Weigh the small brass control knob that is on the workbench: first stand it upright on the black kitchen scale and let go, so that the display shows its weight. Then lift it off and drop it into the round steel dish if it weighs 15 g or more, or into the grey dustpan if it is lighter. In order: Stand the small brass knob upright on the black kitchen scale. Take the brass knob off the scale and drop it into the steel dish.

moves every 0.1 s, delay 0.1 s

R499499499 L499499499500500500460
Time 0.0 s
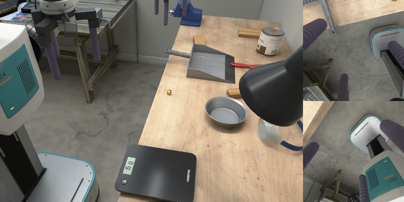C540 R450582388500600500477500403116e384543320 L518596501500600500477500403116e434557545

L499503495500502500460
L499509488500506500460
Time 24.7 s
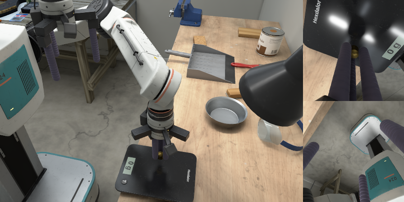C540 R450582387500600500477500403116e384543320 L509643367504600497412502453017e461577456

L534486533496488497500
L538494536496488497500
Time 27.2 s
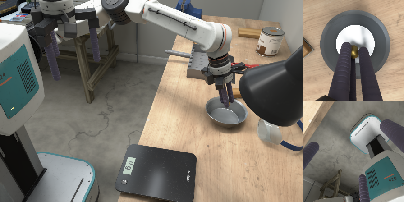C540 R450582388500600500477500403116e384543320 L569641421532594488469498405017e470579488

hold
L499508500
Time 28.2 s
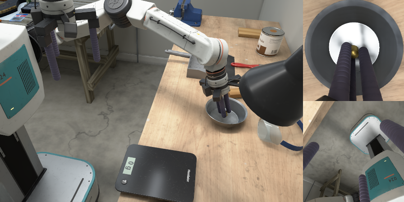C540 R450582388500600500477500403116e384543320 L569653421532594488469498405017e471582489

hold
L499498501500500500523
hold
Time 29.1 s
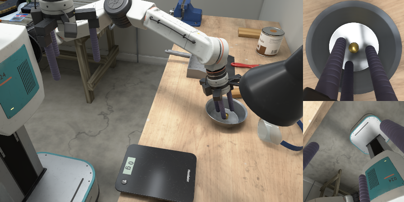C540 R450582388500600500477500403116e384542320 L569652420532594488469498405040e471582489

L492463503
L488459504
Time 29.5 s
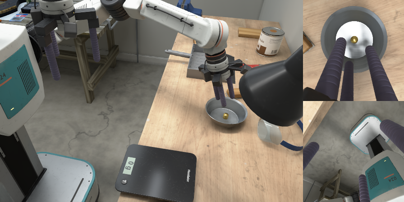C540 R450581388500600500477500403116e383543320 L566636422532594488469498405040e468574491

L485473505e495490508
L488480505
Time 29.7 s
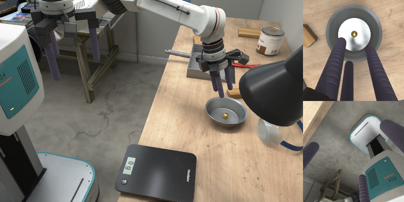C540 R450581388500600500477500403116e384543320 L563628423532594488469498405040e466570494

L490484504
L494492503
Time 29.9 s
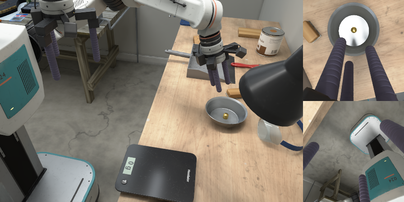C540 R450582388500600500477500403116e384543320 L560624424532594488469498405040e464567496

L497497501
hold
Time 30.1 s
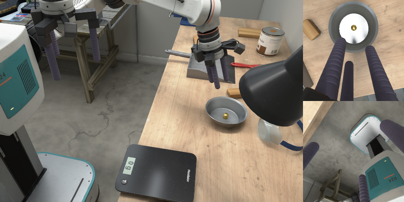C540 R450582388500600500477500403116e384543320 L559622425532594488469498405040e463566497

hold
hold
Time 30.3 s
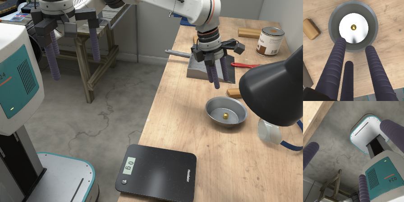C540 R450582388500600500477500403116e384543320 L559622425532594488469498405040e463566497

hold
hold
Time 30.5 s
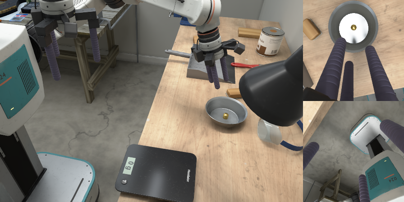C540 R450582388500600500477500403116e384543320 L559622425532594488469498405040e463566497

hold
hold
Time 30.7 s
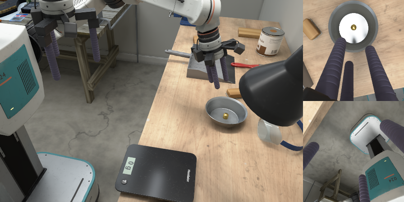C540 R450582388500600500477500403116e384543320 L559622425532594488469498405040e463566497

hold
hold
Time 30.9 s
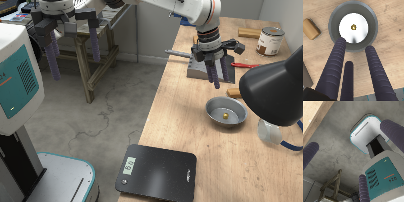C540 R450582388500600500477500403116e384543320 L559622425532594488469498405040e463566497

done
